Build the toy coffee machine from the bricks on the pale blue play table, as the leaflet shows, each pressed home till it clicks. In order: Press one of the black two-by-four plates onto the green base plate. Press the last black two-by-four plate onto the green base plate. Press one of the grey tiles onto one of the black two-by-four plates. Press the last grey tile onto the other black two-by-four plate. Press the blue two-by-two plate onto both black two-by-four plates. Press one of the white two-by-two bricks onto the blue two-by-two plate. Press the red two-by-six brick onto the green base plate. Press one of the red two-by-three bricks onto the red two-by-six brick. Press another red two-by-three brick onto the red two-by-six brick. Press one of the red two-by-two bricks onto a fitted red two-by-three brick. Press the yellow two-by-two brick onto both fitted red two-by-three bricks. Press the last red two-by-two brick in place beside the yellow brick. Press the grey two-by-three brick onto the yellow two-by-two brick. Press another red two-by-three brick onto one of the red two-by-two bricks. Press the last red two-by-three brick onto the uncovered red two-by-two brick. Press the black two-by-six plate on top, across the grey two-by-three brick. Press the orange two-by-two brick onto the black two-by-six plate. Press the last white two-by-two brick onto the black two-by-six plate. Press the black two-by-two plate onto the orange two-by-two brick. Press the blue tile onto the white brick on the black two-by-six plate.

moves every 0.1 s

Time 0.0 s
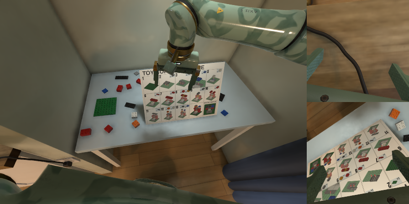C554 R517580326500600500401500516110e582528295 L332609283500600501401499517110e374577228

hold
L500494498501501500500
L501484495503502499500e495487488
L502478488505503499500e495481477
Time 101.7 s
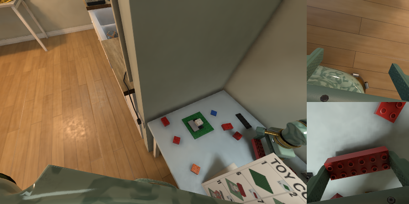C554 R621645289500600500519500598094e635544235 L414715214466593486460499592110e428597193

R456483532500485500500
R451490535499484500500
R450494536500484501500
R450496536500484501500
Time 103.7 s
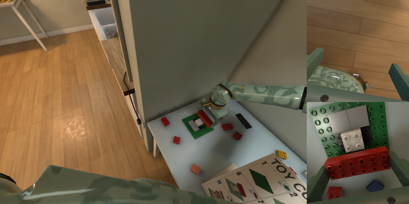C554 R569643328500600500458500591094e608550280 L415715214466593486460500592110e428597193

R499516499
R499520499
R500516500
R500507500
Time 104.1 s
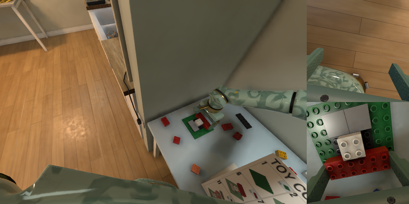C554 R569650328500600500458500591094e606554281 L415715214466593486460500592110e428597193

R500503499
hold
R500501500
R500501500499500500510
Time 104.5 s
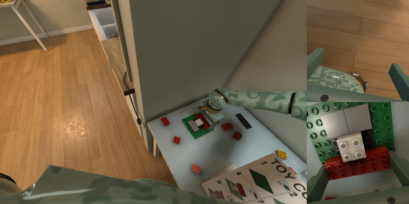C554 R569650328500600500458500591095e606555281 L415715214466593486460500592110e428597193

R500501500499500500508
hold
hold
R500497500
R500487500
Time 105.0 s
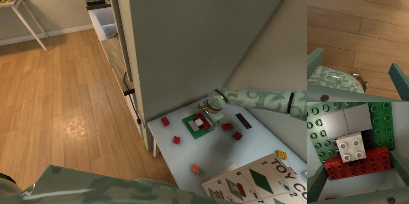C554 R568650328500600499458501591102e605555281 L415715214466593486460500592110e428597193

R500478500
R500483499
R500495499
hold
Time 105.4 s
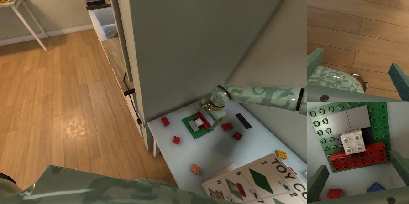C554 R569644327500600500458500591102e607551280 L415715214466593486460500592110e428597193

R500500500500500500460
R500499500500500500460
R500499500500500500460
R499500500500500500460
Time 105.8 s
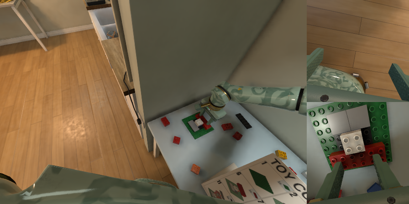C554 R569645327500600499458501591048e607551280 L415715214466593486460500592110e428597193

R500500500500500500461
R500500499
hold
R500501500
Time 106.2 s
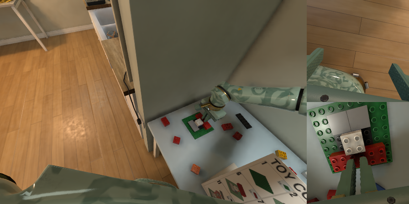C554 R568645327500600499458501591009e607551280 L415715214466593486460500592110e428597193

R500503500
R500505500
R500505500
R500504499
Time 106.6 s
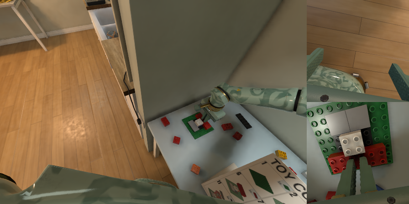C554 R569646328500600500458501591008e607552281 L415715214466593486460500592110e428597193

R500506499
R500508499
R500509499500500500500
R500511499
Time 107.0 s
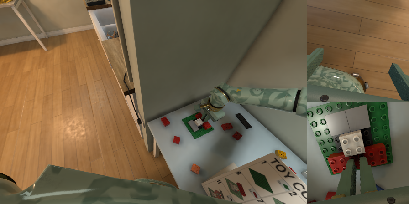C554 R569646328500600500458500591008e607552281 L415715215467593486460499592110e428597194

R500513499
R500514499
R500514499
hold
hold
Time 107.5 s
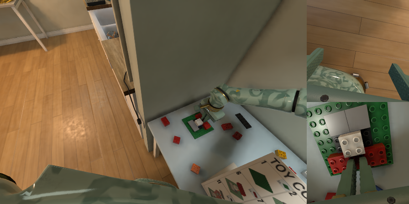C554 R569647328500600500458500591008e607553281 L415715215467593486460499592110e428597194

R500500499
R501488499499501500540
R507475498500502500540
R517468495500504500523
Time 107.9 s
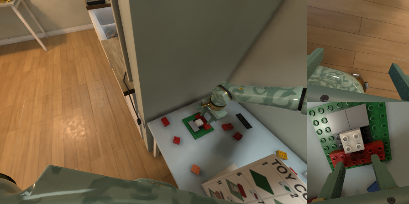C554 R570642327500600500459500591049e609549279 L415714214466593486460500592110e428597193

R533478491500508500500e523481481
R548490489500512500500
R554502487500513500500
R552508487500513500500
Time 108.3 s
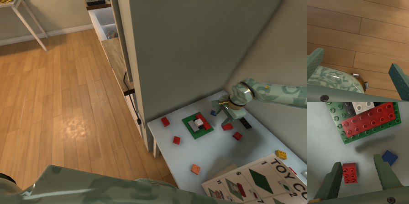C554 R587637323500600500473500596052e619544270 L414715214466593486460499592110e428597193

R541516490499510500500
R528521493499507500500
R513522497
R504520499
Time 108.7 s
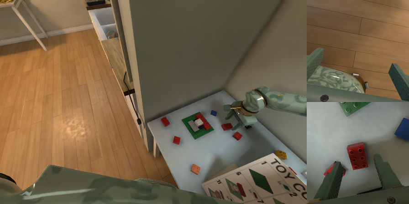C554 R600645320500600499484501599052e622549265 L414715214466593486460500592110e428597193

R500512500
hold
hold
hold
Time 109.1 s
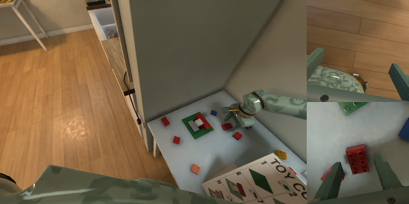C554 R600648320500600499484501599052e621550266 L415715214466593486460500592110e428597193

R499506499
R499511499
R499512499
R500510499
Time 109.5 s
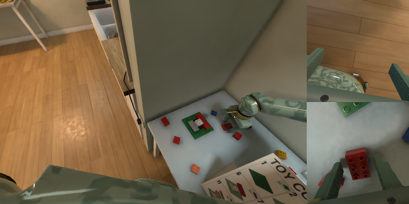C554 R600652320500600499484501599052e620553266 L415715214466593486460500592110e428597193

R500506499
R500502500501500500500
R500501500
hold
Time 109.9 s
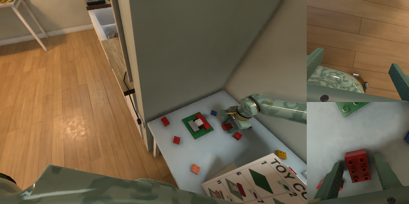C554 R600653320500600500484500599052e620554266 L415715214466593486460500592110e428597193

hold
R500499500500500500492
hold
R500500500500500500492
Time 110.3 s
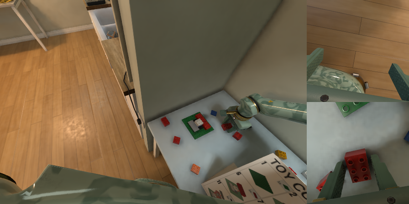C554 R600653320500600500484500599035e620554266 L415715214466593486460500592110e428597193

hold
R499500499500500500492
hold
R500499500500500500492
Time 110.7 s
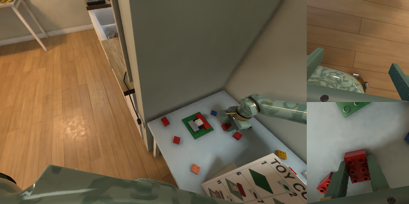C554 R599653320500600500484500599031e620554266 L415715214466593486460500592110e428597193

hold
hold
hold
R500493500
R499486500500501500500
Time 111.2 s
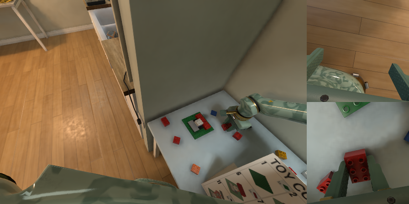C554 R600652320500600500484500599031e620553266 L415715214466593486460500592110e428597193

R494477502500507500500
R486471505500515500500
R478475509500523500500
R473483511500528500500
